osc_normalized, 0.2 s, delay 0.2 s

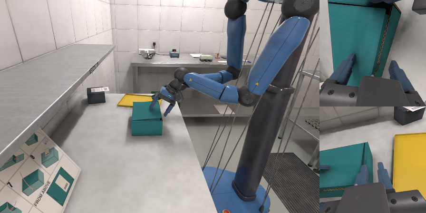R 519 -171 948, 90 3 -44, 0 -100 -5, 24. L 513 -37 933, 48 -4 -87, -87 7 -49, 80. Base. Camera 666 855 1387, -16 -89 -43, -99 16 3

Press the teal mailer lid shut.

[0.000, 0.000, 0.000, 0.000, 0.000, 0.000, 0.49, 0.000, -0.001, -0.031, 0.000, 0.000, 0.000, -0.70, 0.000, 0.000, 0.000]
